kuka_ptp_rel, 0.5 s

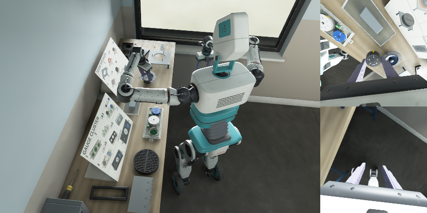R joints 98 34 -88 110 -82 93 81, 409 -109 125, 1 0 -100, -8 -100 0, 65. L joints 123 76 -108 110 110 -86 -28, 418 326 180, 13 -25 -96, 89 45 0, 57. Torso joints 351. Base. Camera -716 683 1225, 61 -25 -75, -35 -94 3

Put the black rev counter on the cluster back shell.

L: PTP_REL {A1 0.00, A2 -0.05, A3 0.01, A4 0.00, A5 0.00, A6 0.00, A7 0.04}
L: GRIP(51.6)
SET_base({forward 0.0, left 0.0, turn_left 17.63})
